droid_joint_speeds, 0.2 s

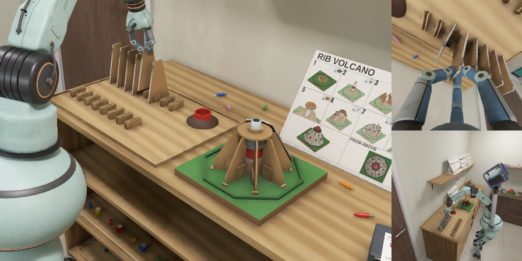R joints -29 35 81 -14 47 -53, 552 274 988, 22 -2 -97, -1 100 -2, 0, tips 0 -10 146, 4 4 145, -5 4 144. Torso joints 287. Base. Camera -461 -985 1567, 62 62 -49, 71 -70 3

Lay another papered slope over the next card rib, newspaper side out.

[-0.17, -0.50, 0.66, -0.10, -0.12, 0.26, 0.65, 0.000, 0.000, 0.000, 0.000, 0.000, 0.000, 0.000, 0.000, 0.000, 0.000, 0.000, 0.000, 0.00]
